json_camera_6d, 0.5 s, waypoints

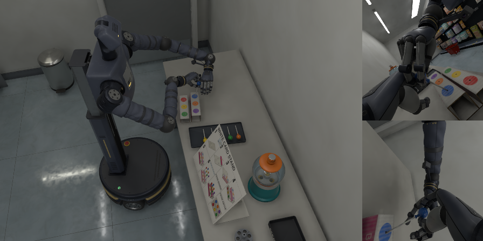R 111 -231 2170, 68 45 58, 39 -89 23, 16, tips 9 32 123, 24 62 125, 6 64 125, -10 43 56, -22 42 51. L 142 -183 2187, -6 94 34, 17 -32 93, 25, tips 15 -27 124, 21 -67 126, 4 -67 125, -13 -68 122, -28 -70 109. Base. Camera 2453, -6 -63 -78
{"right": {"position": [0.111, -0.231, 2.170], "rotation": [-0.621, -0.066, 0.781, 0.390, -0.891, 0.234], "gripper": 0.016, "thumb": [0.009, 0.032, 0.123], "index": [0.024, 0.062, 0.125], "middle": [0.006, 0.064, 0.125], "ring": [-0.010, 0.043, 0.056], "little": [-0.022, 0.042, 0.051]}, "left": {"position": [0.142, -0.183, 2.187], "rotation": [-0.984, -0.110, 0.141, 0.169, -0.323, 0.931], "gripper": 0.025, "thumb": [0.015, -0.027, 0.124], "index": [0.021, -0.067, 0.126], "middle": [0.004, -0.067, 0.125], "ring": [-0.013, -0.068, 0.122], "little": [-0.028, -0.070, 0.109]}, "base": [0.000, 0.000, 0.000]}

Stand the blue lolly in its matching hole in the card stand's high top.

{"right": {"position": [0.087, -0.217, 2.155], "rotation": [-0.495, -0.157, 0.855, 0.270, -0.963, -0.020], "gripper": 0.002, "thumb": [0.013, 0.050, 0.118], "index": [0.023, 0.056, 0.123], "middle": [0.006, 0.055, 0.121], "ring": [-0.010, 0.043, 0.056], "little": [-0.021, 0.041, 0.051]}, "left": {"position": [0.142, -0.183, 2.188], "rotation": [-0.985, -0.100, 0.142, 0.168, -0.331, 0.928], "gripper": 0.025, "thumb": [0.015, -0.027, 0.125], "index": [0.021, -0.068, 0.125], "middle": [0.004, -0.067, 0.126], "ring": [-0.013, -0.068, 0.122], "little": [-0.028, -0.070, 0.110]}, "base": [0.000, 0.000, 0.001]}
